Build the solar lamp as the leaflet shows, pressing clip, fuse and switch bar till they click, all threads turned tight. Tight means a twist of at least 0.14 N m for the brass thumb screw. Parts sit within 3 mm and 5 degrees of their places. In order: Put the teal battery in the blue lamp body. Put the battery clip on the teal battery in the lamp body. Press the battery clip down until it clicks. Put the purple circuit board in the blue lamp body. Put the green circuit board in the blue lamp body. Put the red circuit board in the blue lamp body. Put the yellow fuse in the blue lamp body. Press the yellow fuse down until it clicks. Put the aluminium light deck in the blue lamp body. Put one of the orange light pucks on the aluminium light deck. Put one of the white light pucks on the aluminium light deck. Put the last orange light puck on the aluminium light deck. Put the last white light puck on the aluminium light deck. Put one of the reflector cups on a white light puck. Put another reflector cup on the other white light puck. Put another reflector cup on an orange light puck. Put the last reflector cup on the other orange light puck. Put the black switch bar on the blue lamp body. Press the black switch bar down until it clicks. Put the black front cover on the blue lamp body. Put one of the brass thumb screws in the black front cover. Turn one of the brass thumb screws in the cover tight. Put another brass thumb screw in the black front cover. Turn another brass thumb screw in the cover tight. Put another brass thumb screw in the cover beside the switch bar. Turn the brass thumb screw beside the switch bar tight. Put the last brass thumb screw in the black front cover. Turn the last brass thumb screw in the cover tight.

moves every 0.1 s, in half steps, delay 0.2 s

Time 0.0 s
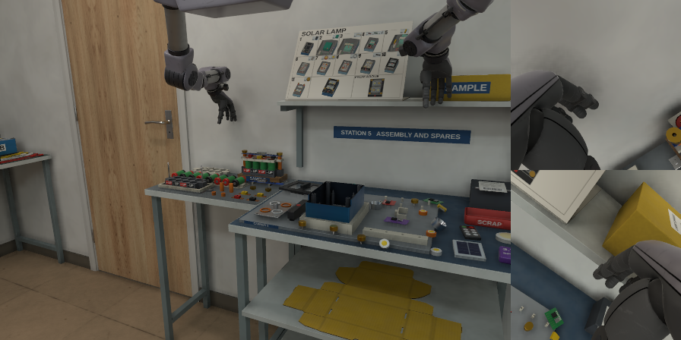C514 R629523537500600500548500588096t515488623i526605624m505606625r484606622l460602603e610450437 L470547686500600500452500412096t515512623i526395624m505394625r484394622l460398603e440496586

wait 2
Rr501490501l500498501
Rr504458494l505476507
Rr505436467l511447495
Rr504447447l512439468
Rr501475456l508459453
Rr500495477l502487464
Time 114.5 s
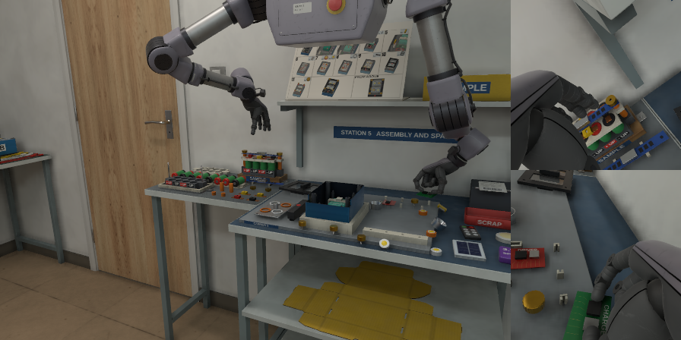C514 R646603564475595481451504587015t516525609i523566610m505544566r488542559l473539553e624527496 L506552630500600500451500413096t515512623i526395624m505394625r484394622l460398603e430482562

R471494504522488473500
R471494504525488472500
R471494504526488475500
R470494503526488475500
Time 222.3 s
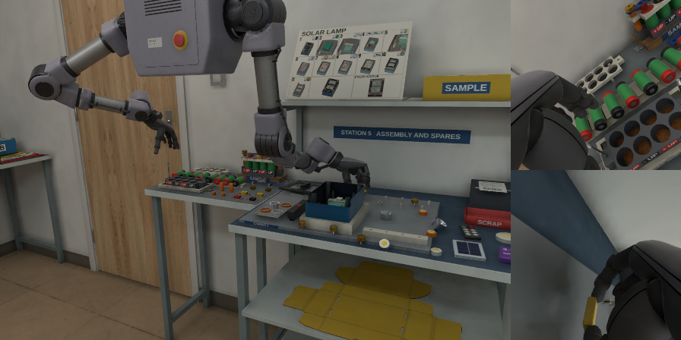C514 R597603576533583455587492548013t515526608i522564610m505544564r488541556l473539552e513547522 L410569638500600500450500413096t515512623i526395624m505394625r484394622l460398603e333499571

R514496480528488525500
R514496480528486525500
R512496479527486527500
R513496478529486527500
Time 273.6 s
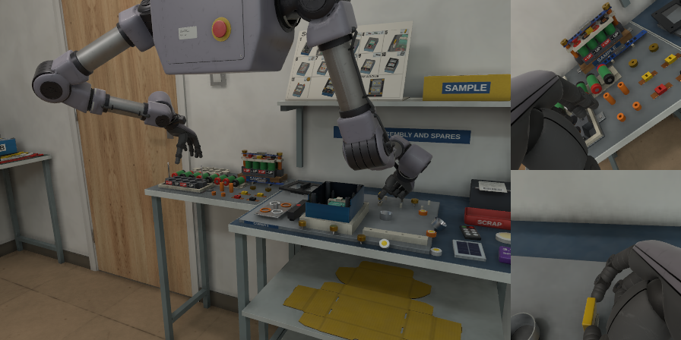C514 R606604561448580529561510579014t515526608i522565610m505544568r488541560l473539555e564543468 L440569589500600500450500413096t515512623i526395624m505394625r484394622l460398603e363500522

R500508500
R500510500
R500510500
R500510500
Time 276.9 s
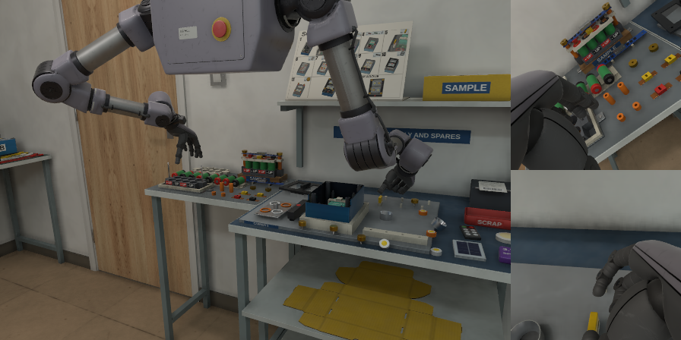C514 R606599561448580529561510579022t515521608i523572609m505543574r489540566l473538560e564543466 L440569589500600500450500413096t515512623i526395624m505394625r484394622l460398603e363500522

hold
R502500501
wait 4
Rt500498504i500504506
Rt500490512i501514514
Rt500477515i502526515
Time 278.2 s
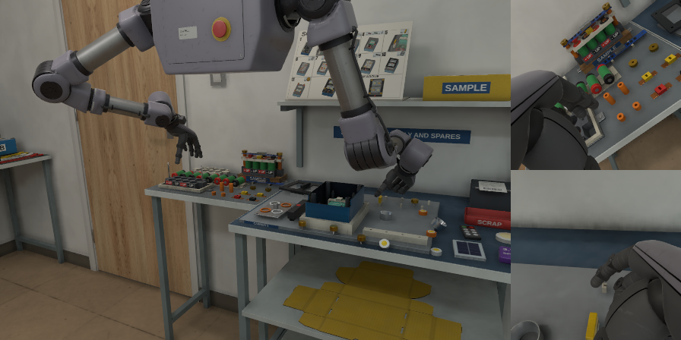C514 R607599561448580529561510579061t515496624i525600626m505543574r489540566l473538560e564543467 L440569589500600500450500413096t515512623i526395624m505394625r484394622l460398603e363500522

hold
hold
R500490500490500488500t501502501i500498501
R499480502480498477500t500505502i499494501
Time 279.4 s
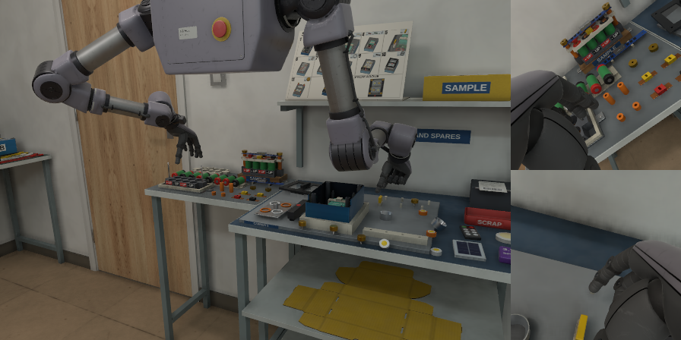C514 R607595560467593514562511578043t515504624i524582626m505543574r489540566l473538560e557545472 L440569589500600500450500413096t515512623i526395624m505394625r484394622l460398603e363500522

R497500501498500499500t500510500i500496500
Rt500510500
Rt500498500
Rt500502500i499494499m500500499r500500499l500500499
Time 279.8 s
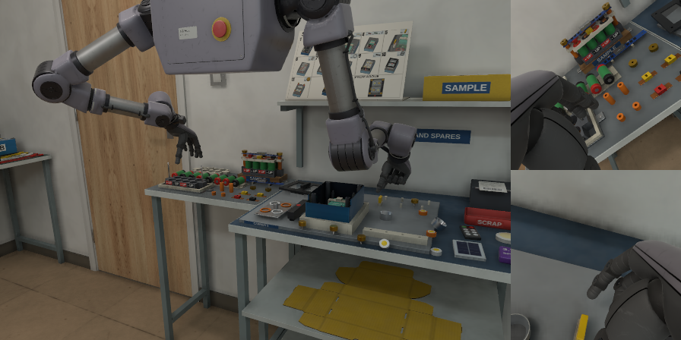C514 R607595560467593513562511578030t515514624i523575626m505543574r489540566l473538560e556545472 L440569589500600500450500413096t515512623i526395624m505394625r484394622l460398603e363500522

Rt500499500i500499500m500501500r500500501l500499500
Rt500505500i500501500m500501500
Rt500501500i500502501m500500501r500500501
Rt500507499i500495499m500500499r500500499l500501499
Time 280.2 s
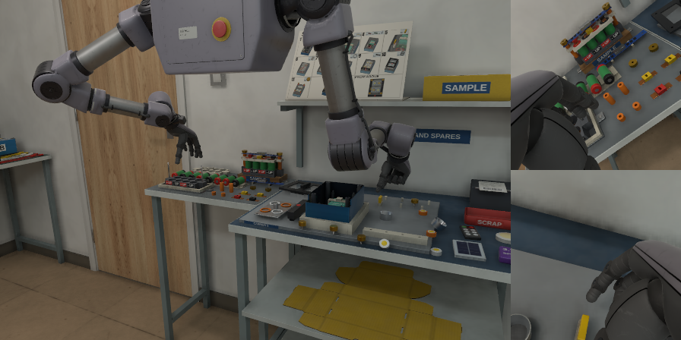C514 R607595560467593513562511578029t515514625i523572625m505544574r489540566l473537560e556545472 L440569589500600500450500413096t515512623i526395624m505394625r484394622l460398603e363500522

R500512500t500501500i500501500m500499500r500500499l500501500
R500534500499500497500t500502500
R500544500r500500501
R500540500t500501500i500501500
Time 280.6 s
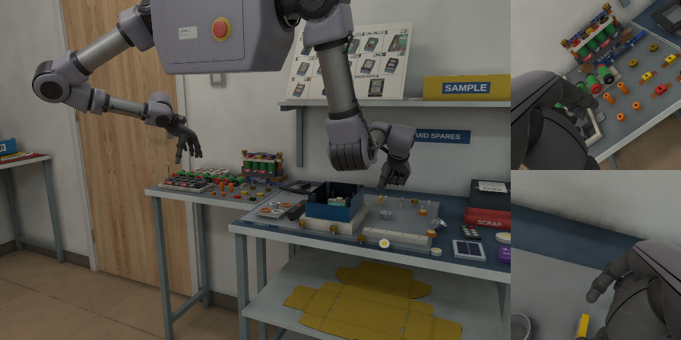C514 R607598560467594513562511578025t515518624i523573625m505543574r489540565l473538559e556545473 L440569589500600500450500413096t515512623i526395624m505394625r484394622l460398603e363500522

R503524499
R501512498
R500504500
hold
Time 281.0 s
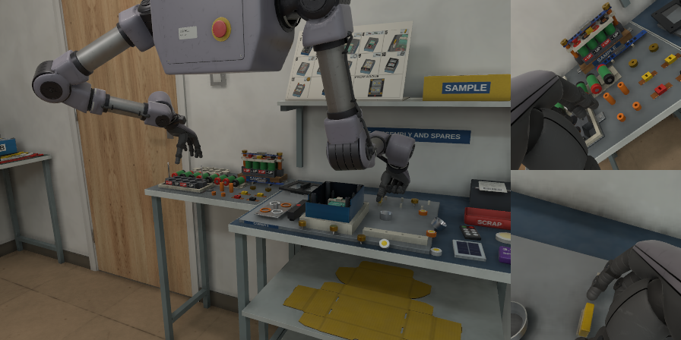C514 R607604560468594513562511578025t515518624i523574625m505543574r489540566l473538560e555545474 L440569589500600500450500413096t515512623i526395624m505394625r484394622l460398603e363500521

hold
Rt500502500i500499500
Rt500505500i500496500
hold
Rt500505500i500496500
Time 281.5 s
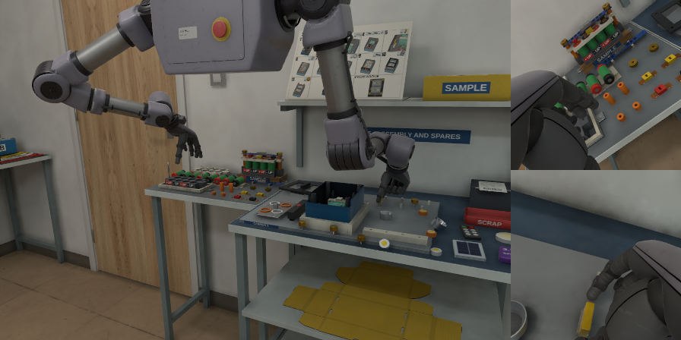C514 R607604560468594513562511578023t515520624i523573625m505543574r489540566l473538560e555545474 L440569589500600500450500413096t515512623i526395624m505394625r484394622l460398603e363500522

Rt500504500i500496500
Rt500504500i500496500
Rt500504500i500496500
Rt500504500i500496500
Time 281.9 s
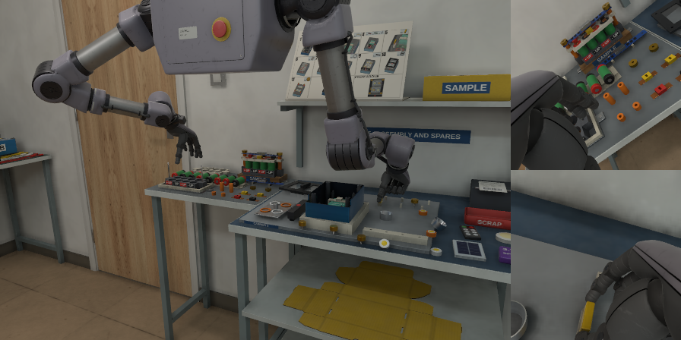C514 R607604560468594513562511578015t515525624i522568625m505543574r489540566l473538560e555545474 L440569589500600500450500413096t515512623i526395624m505394625r484394622l460398603e363500522

Rt500506498i499494498m500500499r500500499l500500499
Rt501514496i499486496m500500497r500500497l500500497
Rt502521493i498480492
Rm500500497r500500497
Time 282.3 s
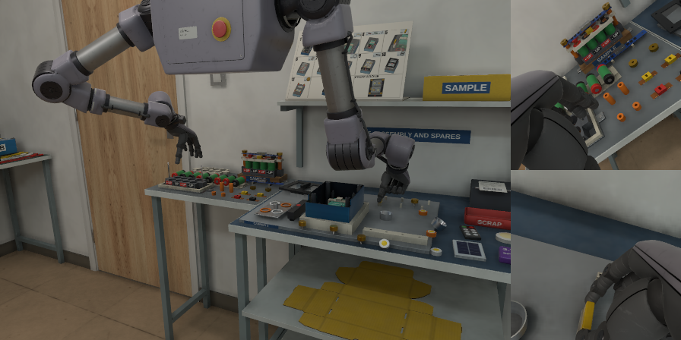C514 R607604560468594513562511578013t515527624i522566625m505543573r489540565l473538559e555545474 L440569589500600500450500413096t515512623i526395624m505394625r484394622l460398603e363500522

Rt503520494i498480493m500500497r500500497l500500498
Rt504520494m500500497r500500497l500500498
Rm500500497r500500497l500500498
Rm500500497r500500497l500500498
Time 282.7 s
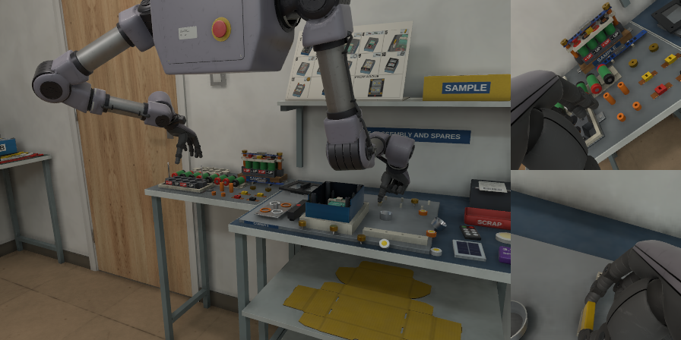C514 R607604560468594513562511578011t513528624i522565625m505543569r489540561l473538556e555545474 L440569589500600500450500413096t515512623i526395624m505394625r484394622l460398603e363500522

hold
Rm500500497r500501497l500501498
R503498499
hold
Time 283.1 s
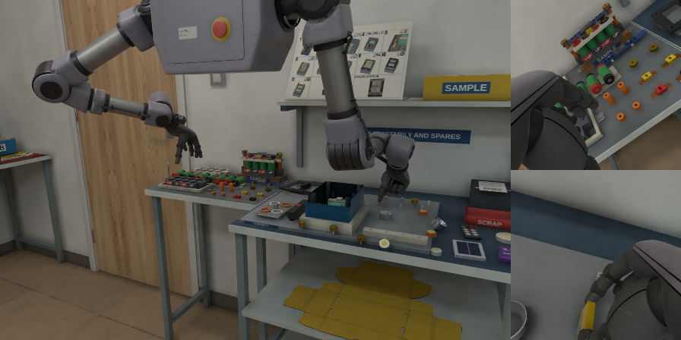C514 R607604560468594513562511578011t514528624i522565625m505543566r489540558l473538554e555545474 L440569589500600500450500413096t515512623i526395624m505394625r484394622l460398603e363500522

Rt505520494m500501498r500501499l500501498
R500500500
hold
R500488500t504521494m500501499r500501499l500501499
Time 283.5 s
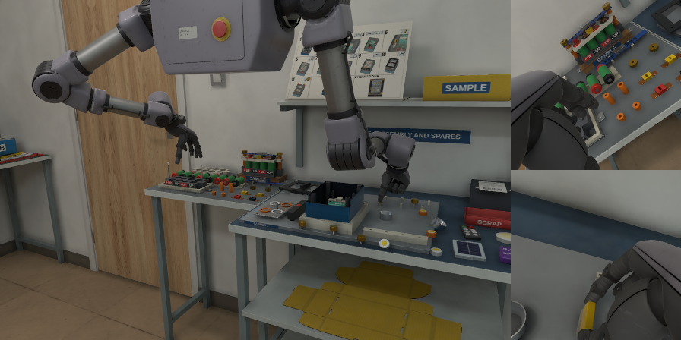C514 R607603560468594513562511578012t514528624i522565625m505544563r488542556l472539551e555545474 L440569589500600500450500413096t515512623i526395624m505394625r484394622l460398603e363500522

R500468500
R501450498
R501444498
R500456500
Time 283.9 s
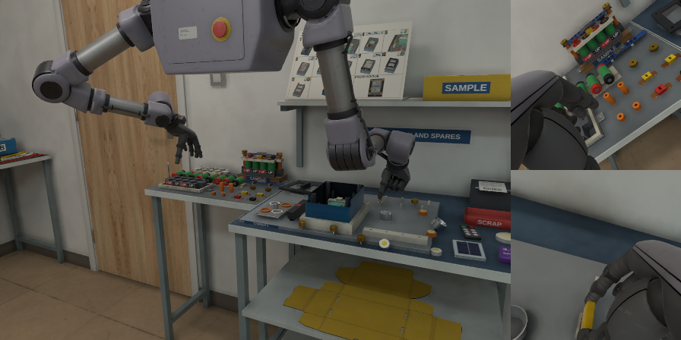C514 R607598560468594513562510578012t514528624i522565625m505545563r488543556l472540551e556545473 L440569589500600500450500413096t515512623i526395624m505394625r484394622l460398603e363500522

R500478500
hold
R500500500500498500500
hold
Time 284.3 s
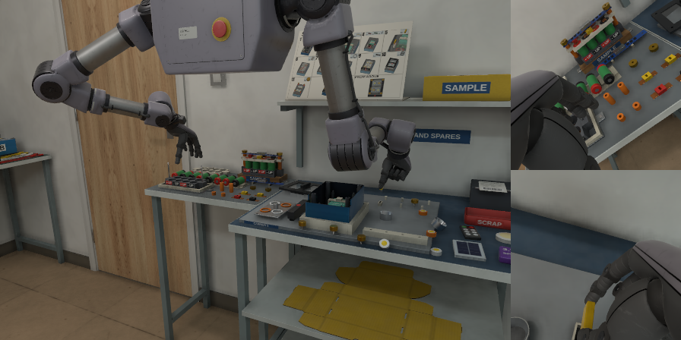C514 R607592560468594513562510577012t514528624i522565625m505545563r488543556l472540550e556545472 L440569589500600500450500413096t515512623i526395624m505394625r484394622l460398603e363500522

hold
B498504500
B494516500
B487531500
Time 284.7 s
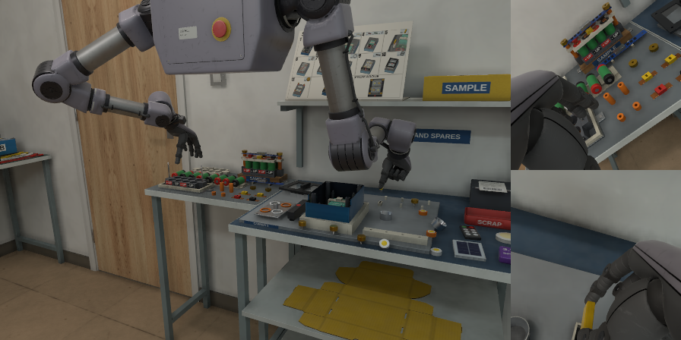C514 R607592560468594513562510578012t514528624i522565625m505545563r488543556l472540550e556545472 L440569589500600500450500413096t515512623i526395624m505394625r484394622l460398603e363500522

B482543499
B480548499
B481545499
B486535500
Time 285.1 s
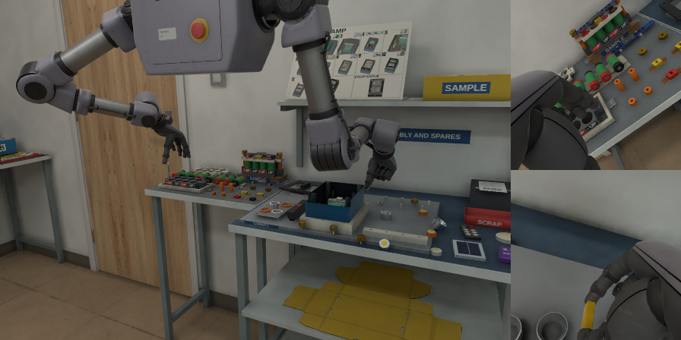C514 R590592562468594513562511578012t514528624i522565625m505545563r488543556l472540550e539545474 L423569591500600500450500414096t515512623i526395624m505394625r484394622l460398603e346500524

B492520500
hold
Rt505520494
hold
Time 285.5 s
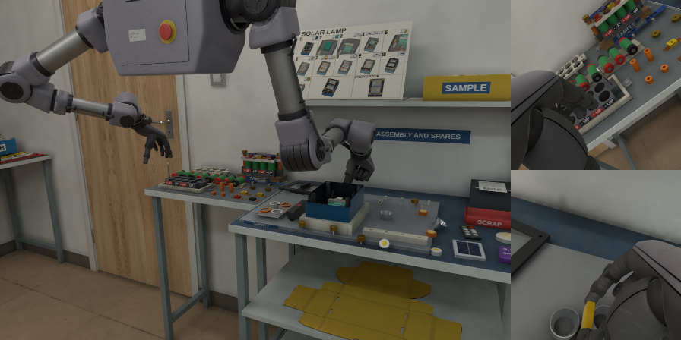C514 R579592564468594513562510578012t514528624i522565625m505545563r488543556l472540550e528545476 L412569593500600500450500414096t515512623i526395624m505394625r484394622l460398603e335499526

hold
hold
hold
R500500500
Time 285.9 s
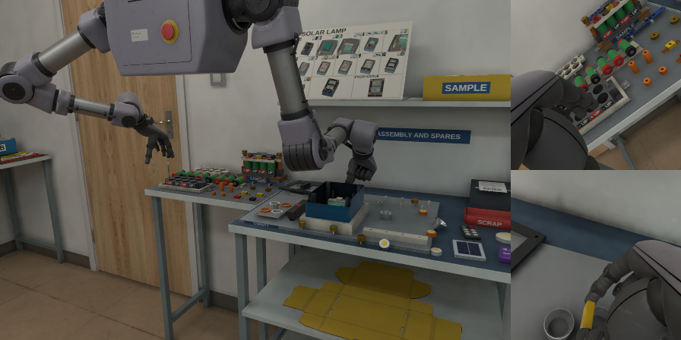C514 R580592564468594513562510578012t515528624i522565625m505545563r488543556l472540550e529545475 L413569592500600500450500414096t515512623i526395624m505394625r484394622l460398603e336500525

hold
hold
hold
R491462491
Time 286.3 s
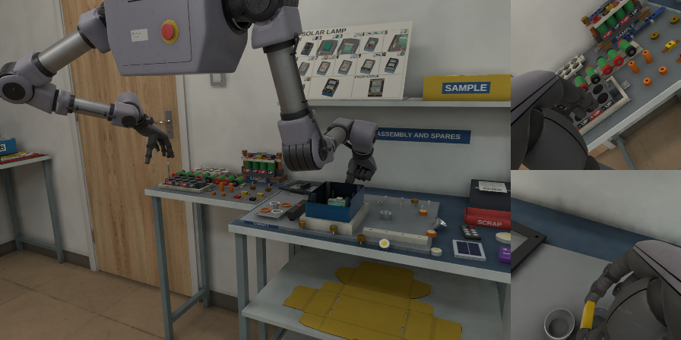C514 R580592564468594513562510578012t515528624i522565625m505545563r488543556l472540550e529545476 L413569592500600500450500414096t515512623i526395624m505394625r484394622l460398603e336500525

R480426481
R465420467499500497500
R451440454497500496500
R437470442497500496500
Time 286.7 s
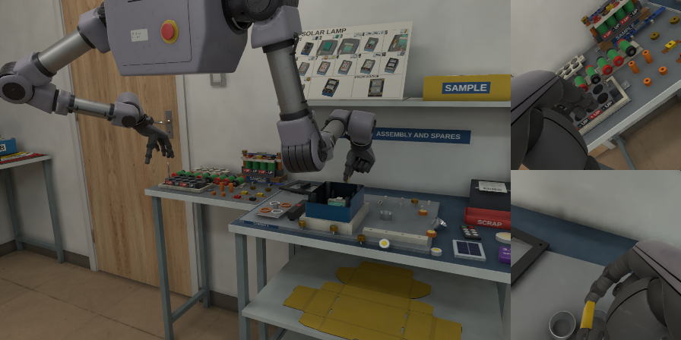C514 R576581560469594513562510578012t515528624i522565625m505545563r488543556l472540550e527545471 L413569592500600500450500414096t515512623i526395624m505394625r484394622l460398603e336500525

R430494434497500496500
R425510430495500496500
R426518433
R431526440497500496500
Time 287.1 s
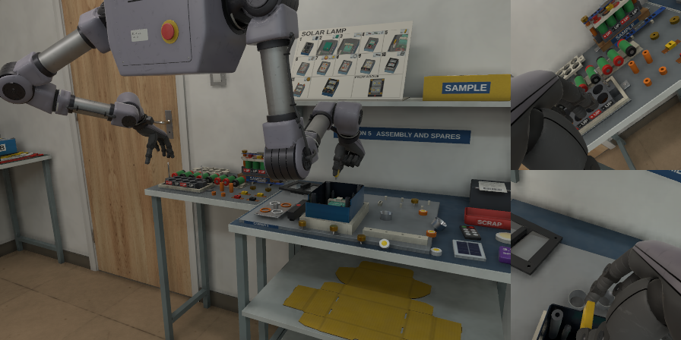C514 R563578547473596511563509577012t515528624i522565625m505545563r488543556l472540550e513547460 L413569592500600500450500414096t515512623i526395624m505394625r484394622l460398603e336500526

R440534446497500496500
R459544465
R484552483
R497558496
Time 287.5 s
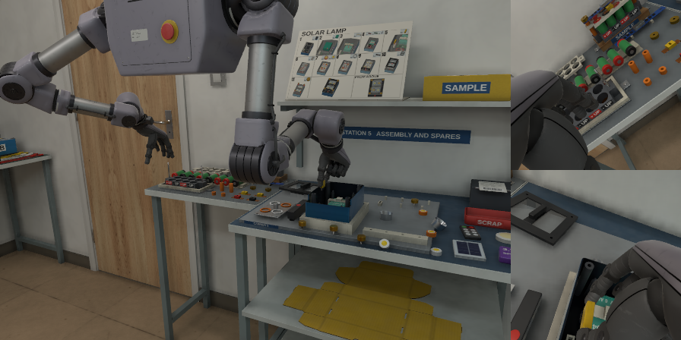C514 R551584536475596509563509577012t515528624i522565625m505545563r488543556l472540550e496545451 L413569592500600500450500414096t515512623i526395624m505394625r484394622l460398603e336500526

R500554500
R500536500
hold
hold
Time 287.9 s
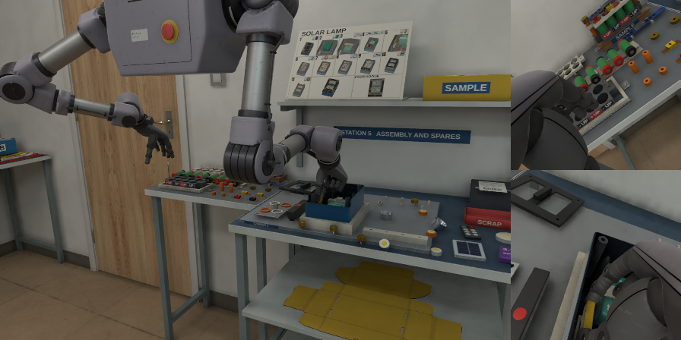C514 R550595536475596509563509577012t515528624i522565625m505545563r488543556l472540550e496544450 L413569592500600500450500414096t515512623i526395624m505394625r484394622l460398603e336500525

hold
R500502500502502501500
R500504500504502502500
R500506500505502504500
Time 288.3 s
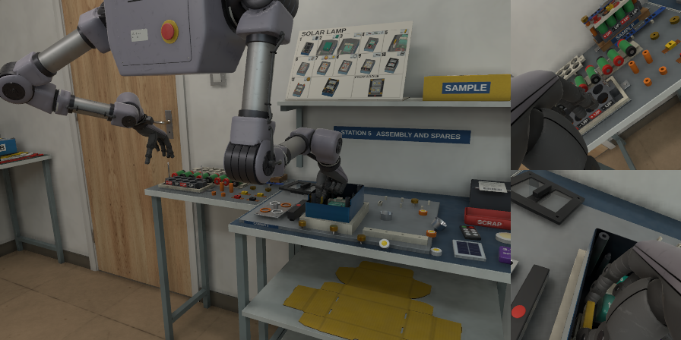C514 R551595536475596510563509577012t515528624i522565625m505545563r488543556l472540550e496544449 L413569592500600500450500414096t515512623i526395624m505394625r484394622l460398603e336500525

R500504500505502504500
R501502498
hold
hold
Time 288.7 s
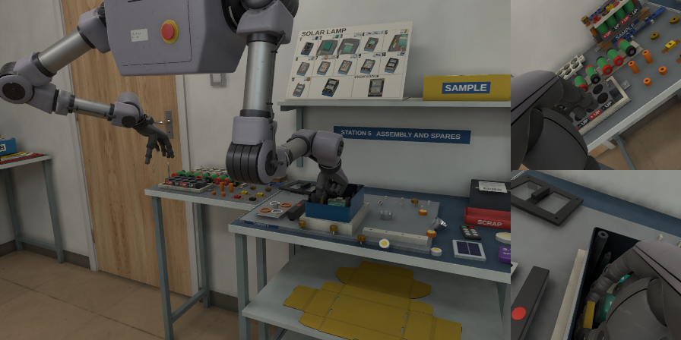C514 R551596536473595513564508576012t515528624i522565625m505545563r488543556l472540550e497544448 L413569592500600500450500414096t515512623i526395624m505394625r484394622l460398603e336500525

hold
R500502500
hold
R500504500
R500504500
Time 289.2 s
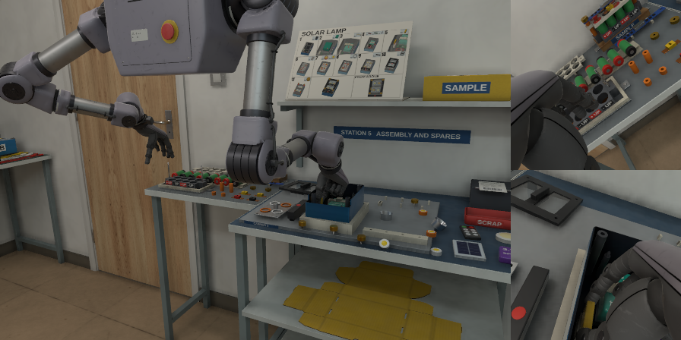C514 R551596536473595513564508576012t515528624i522565625m505545563r488543556l472540550e497544448 L413569592500600500450500414096t515512623i526395624m505394625r484394622l460398603e336500525

R500506500
R500506500
R498506499
R500500500
